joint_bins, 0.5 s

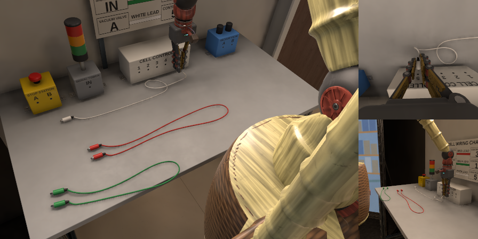R joints 11 49 26 68 0 37 -11, 705 -126 68, 0 0 -100, -1 100 0, 13. Torso joints 409. Base. Camera -58 388 729, 56 -39 -73, -51 -86 7

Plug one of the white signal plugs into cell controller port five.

128 129 128 127 128 128 128 0 128 128 128 128
